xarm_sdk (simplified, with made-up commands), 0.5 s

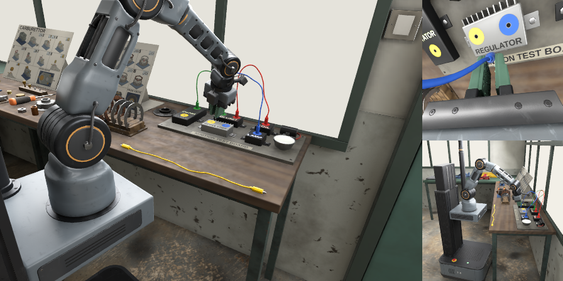R 550 -1 101, 22 25 -94, 4 -97 -25, 11. Base. Camera -188 -544 425, 72 54 -43, 63 -78 7
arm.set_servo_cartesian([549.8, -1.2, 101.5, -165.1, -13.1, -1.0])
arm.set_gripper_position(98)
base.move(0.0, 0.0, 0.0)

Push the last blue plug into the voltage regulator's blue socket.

arm.set_servo_cartesian([575.3, -18.5, 95.7, -177.2, -28.2, 10.5])
arm.set_gripper_position(2)
